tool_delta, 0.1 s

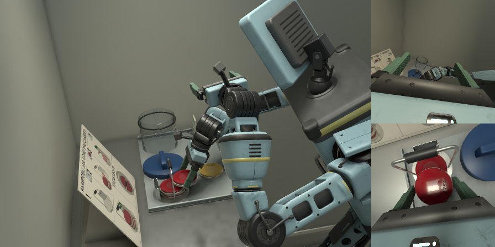R -102 1030 1565, -48 87 -8, -15 0 99, 92. L 20 586 1361, -32 7 95, 94 -7 32, 110. Base. Camera 1098, -5 46 88, 100 10 0

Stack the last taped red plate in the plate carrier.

R510500508499500500495 L500500500 B500500500
